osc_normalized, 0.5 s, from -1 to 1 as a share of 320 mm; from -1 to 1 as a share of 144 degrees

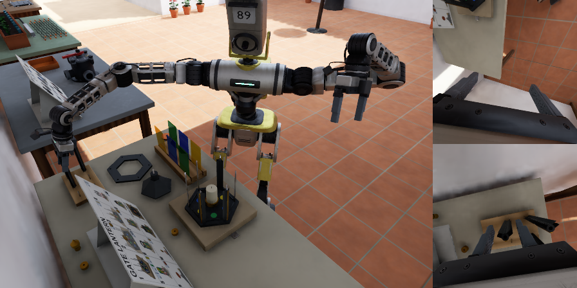R 468 -646 141, 23 -19 -95, -63 -78 0, 46. L 347 340 403, 39 0 -92, -65 71 -28, 110. Base. Camera 1136 116 873, -77 -18 -62, -21 98 -1

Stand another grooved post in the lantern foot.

[0.000, 0.000, 0.000, 0.000, 0.000, 0.000, 1.00, 0.000, 0.000, 0.000, 0.000, 0.000, 0.000, -1.00, 0.000, 0.000, 0.000]
